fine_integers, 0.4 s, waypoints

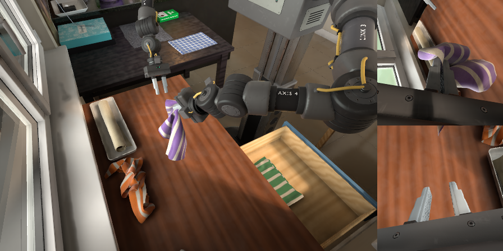R 511 -124 967, 14 62 -77, 99 -2 17, 32. L 552 120 1082, 19 -74 -65, -37 56 -74, 2. Camera 783 602 1606, -32 -57 -76, -86 51 -1
51088,-12378,96678,-18507,-19233,-8249,3198,55154,11980,108231,-6629,27627,-13165,242

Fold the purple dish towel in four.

52225,-8328,98053,-17566,-17947,-8707,3199,55493,12365,108253,-3103,29278,-13567,414
